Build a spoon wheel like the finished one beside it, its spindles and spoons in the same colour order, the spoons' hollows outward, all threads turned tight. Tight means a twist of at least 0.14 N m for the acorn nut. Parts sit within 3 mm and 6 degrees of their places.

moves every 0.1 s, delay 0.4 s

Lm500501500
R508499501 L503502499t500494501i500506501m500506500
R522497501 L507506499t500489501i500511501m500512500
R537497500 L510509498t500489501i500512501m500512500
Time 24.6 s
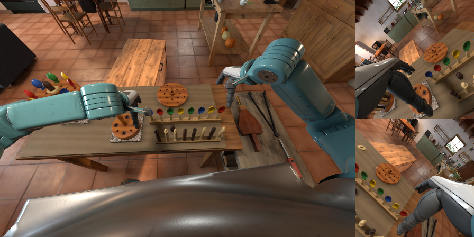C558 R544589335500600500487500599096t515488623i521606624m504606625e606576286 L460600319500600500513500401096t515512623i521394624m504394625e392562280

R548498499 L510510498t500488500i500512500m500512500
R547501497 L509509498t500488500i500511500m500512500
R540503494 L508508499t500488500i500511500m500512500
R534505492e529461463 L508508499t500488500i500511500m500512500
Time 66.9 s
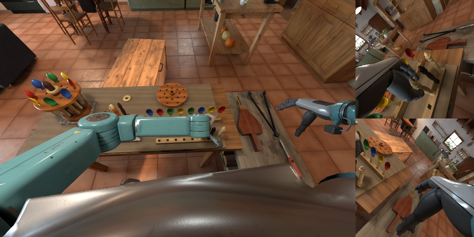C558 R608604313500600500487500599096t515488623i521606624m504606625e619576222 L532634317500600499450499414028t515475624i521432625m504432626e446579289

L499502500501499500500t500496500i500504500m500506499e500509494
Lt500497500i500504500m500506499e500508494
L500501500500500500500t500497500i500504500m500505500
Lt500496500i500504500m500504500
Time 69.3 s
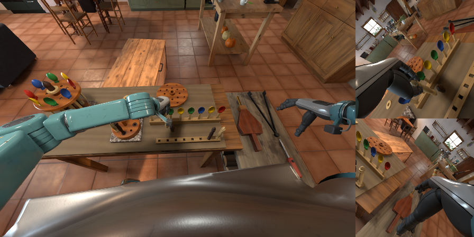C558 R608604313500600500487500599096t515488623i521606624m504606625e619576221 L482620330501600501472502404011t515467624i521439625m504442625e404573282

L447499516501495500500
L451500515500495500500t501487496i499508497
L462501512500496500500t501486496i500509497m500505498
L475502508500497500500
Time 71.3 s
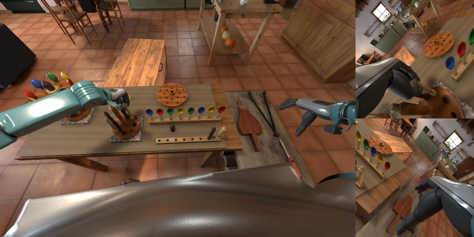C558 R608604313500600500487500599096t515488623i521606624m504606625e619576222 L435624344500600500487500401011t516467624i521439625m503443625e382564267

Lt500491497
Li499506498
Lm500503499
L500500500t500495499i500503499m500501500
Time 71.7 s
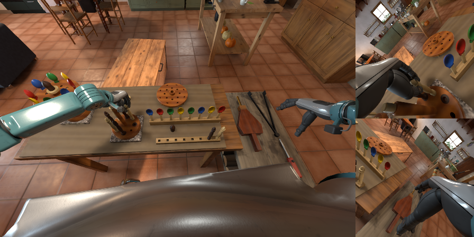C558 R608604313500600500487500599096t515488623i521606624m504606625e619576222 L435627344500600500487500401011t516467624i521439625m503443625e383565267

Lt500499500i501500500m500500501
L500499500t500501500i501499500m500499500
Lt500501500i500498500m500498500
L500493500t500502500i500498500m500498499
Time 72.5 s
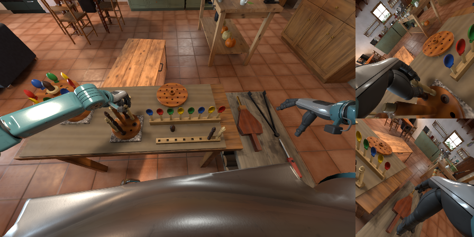C558 R608604313500600500487500599096t515488623i521606624m504606625e619576222 L435627344500600500487500401014t515469624i522438625m504441625e383565267

L527486498500504500500t500501500m500498500
L541486496500507500500
L549488494500508500500e519500522
L553491491500509500500
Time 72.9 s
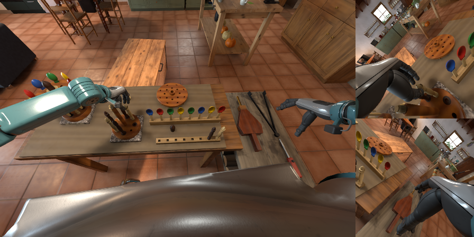C558 R608604313500600500487500599096t515488623i521606624m504606625e619576222 L436619344500600500487500401025t515474624i522433625m504434625e382562267

L554494489500510500500
L554497487499511500500
L554498488500510500500
L554499488500510500500
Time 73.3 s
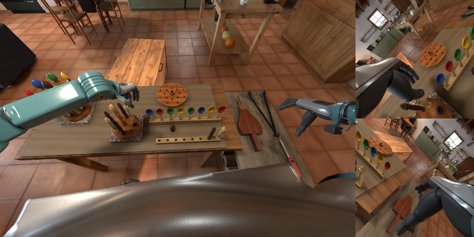C558 R608604313500600500487500599096t515488623i521606624m504606625e619576222 L451614343500600500478500402027t515474624i521432625m504432625e387563274

L554500488500510500500e535504519
L554501488500509500500e537503519
L554501489500509499500e539503517
L555501490500509499500
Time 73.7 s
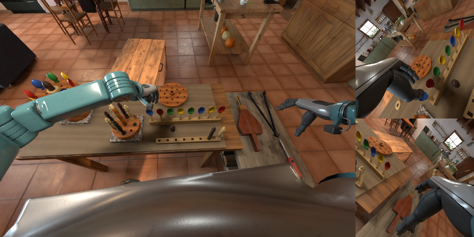C558 R608604313500600500487500599096t515488623i521606624m504606625e619576222 L474612338499600500464500407027t515474624i521432625m504432625e399566283

L555501490500509500500
L554503489500508500500
L554505489500507499500
L553508489500507499500
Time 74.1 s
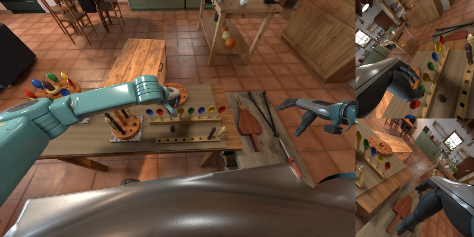C558 R608604313500600500487500599096t515488623i521606624m504606625e619576222 L497612333499600500452500413027t515474624i521432625m504432625e415567291

L553511488500507500500e545501499
L551515487500507500500e545501496
L549519485501507499500e544504491
L544522485501506499500e540507488
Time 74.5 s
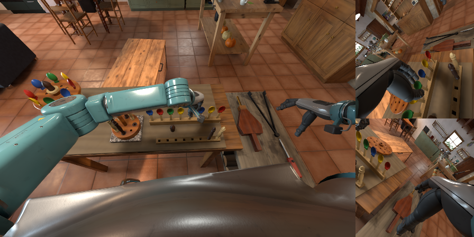C558 R608604313500600500487500599096t515488623i521606624m504606625e619576222 L520613329500600500442500419027t515474624i521432625m504432625e434569295

L538523486500505499500
L528522489500503500500
L516518493500502500500
L506517497
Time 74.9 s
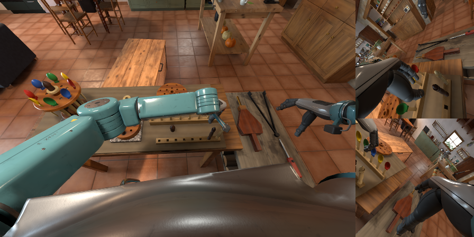C558 R608604313500600500487500599096t515488623i521606624m504606625e619576222 L542620323499600500433499425027t515474624i521432625m504432625e453570293

L501519500
L500516500
L500508500
hold
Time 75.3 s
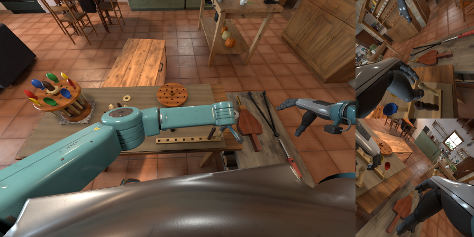C558 R608604313500600500487500599096t515488623i521606624m504606625e619576222 L555628318499600500430499429027t515474624i521432625m504432625e466573288

hold
L500501500t500497500i500502500m500502500
L500502500501500499500t500495500i500505500m500505500
L500502500
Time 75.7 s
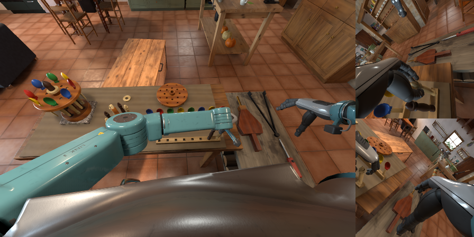C558 R608604313500600500487500599096t515488623i521606624m504606625e619576222 L555634318499600500429499429027t515474624i521432625m504432625e467575286

Lt500496500i500505500m500505500
Lt500497500i500505500m500505500
Lt500497500i500505500m500505500
Lt500499500i500505500m500505500
L499499500t500498499i500502499m500500499
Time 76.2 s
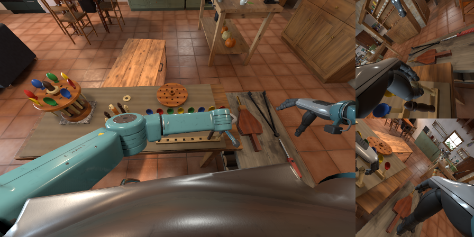C558 R608604313500600500487500599096t515488623i521606624m504606625e619576222 L555635318500600500429501429019t515471624i521436625m504436625e467576286

L499490500t501491498i500504498m500501499
L500480501t501485495i499507497m500503498
L498479503t501484495i499509497m501505498
L493484507500499500500i499510497
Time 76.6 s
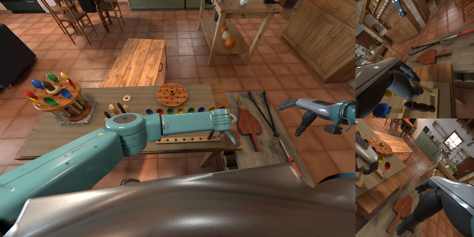C558 R608604313500600500487500599096t515488623i521606624m504606625e619576222 L555635318500600500429501429013t515469625i521441626m504441626e467576286

L482486517500497500500
L471485525499496500500m500506498
L461484529500495500500
L455484528500495500500
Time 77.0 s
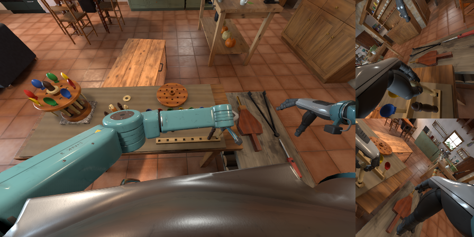C558 R608604313500600500487500599096t515488623i521606624m504606625e619576222 L555629319501600501429501429011t515466624i521441625m504440625e465574288

L450486522500495500500e455493510
L446490515500495500500e450493507
L444493507500494500500e447496502
L443496501500494500500e447500496
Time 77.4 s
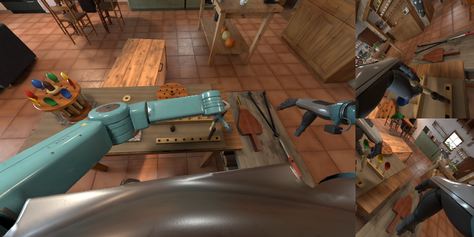C558 R608604313500600500487500599096t515488623i521606624m504606625e619576221 L543623328501600500433501426010t515467624i521441625m504441625e455571292

L443498497500495500500e447501490
L443500494500495500500e447500486
L443501492500495500500e449498482
L443501492499495500500
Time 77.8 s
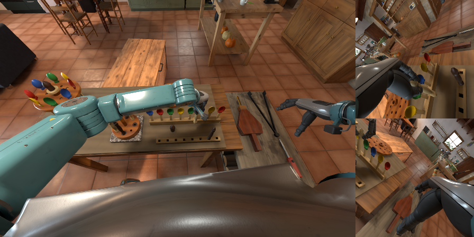C558 R608604313500600500487500599096t515488623i521606624m504606625e619576221 L521618335501600501439501420010t515467624i521441625m504441625e435569295

L443501493499495500500
L443501494500495500500
L443501494500495500500
L443501494500495500500e459487469
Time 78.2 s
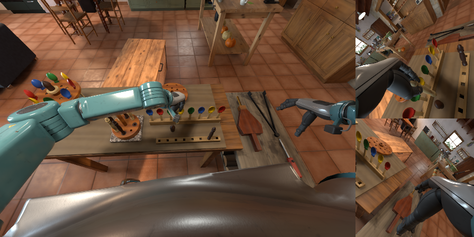C558 R608604313500600500487500599096t515488623i521606624m504606625e619576221 L497617333502600502446502416010t515467624i521441625m504441625e412569289

L443502495500495500500e462484468
L443502495500495500500
L445502494500495500500
L449502495500495500500
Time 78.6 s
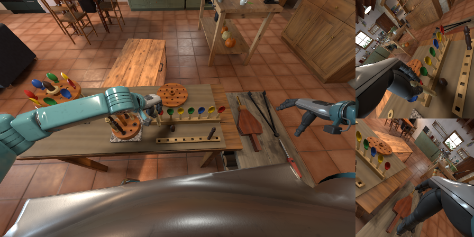C558 R608604313500600500487500599096t515488623i521606624m504606625e619577221 L472618330502600502452503412010t515467624i521441625m504441625e393567277

L460503496
L473503498500498500500
L487503499
hold
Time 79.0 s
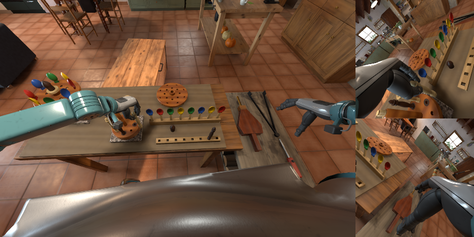C558 R608604313500600500487500599096t515488623i521606624m504606625e619576221 L448618327502600503459503409010t515467624i521441625m504441625e378561262

hold
hold
L501505499500500501500
L501510499501500502500
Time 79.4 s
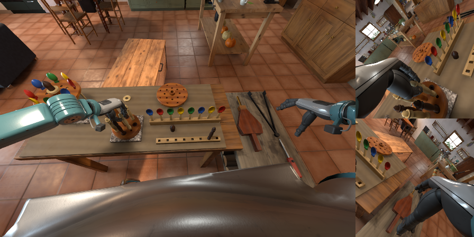C558 R608604313500600500487500599096t515488623i521606624m504606625e619576222 L436619326503600503462503408010t515467624i521441625m504441625e373557254

L501512499
L501512500
L501512500
L500511500
hold
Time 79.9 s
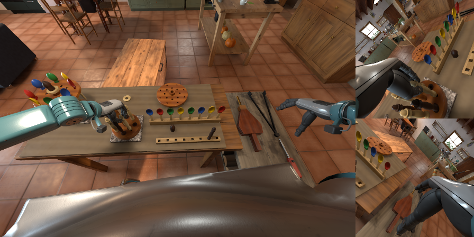C558 R608604313500600500487500599096t515488623i521606624m504606625e619576222 L436622326501600503462503408010t515467624i521441625m504441625e373558254

L500502500
hold
hold
Lt501493498i500505498m500503499
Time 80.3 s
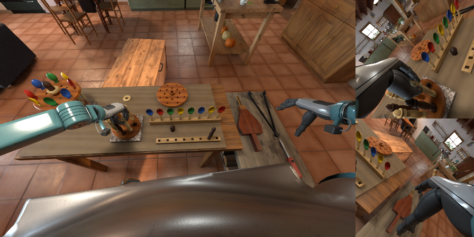C558 R608604313500600500487500599096t515488623i521606624m504606625e619576222 L436627326501600503462503408010t515467624i521441625m504441625e374561254

L500500500t500501500i500501500m500501500
L500499500i500499500m500499500
L500497500t500501500i500498500m500498500
L500488500t500501500i500497500m500497500
L500480500t500502500i500497500m500497500
L502480499t500506500i500493500m500493500
L507485499500501500500t500505500e499492504
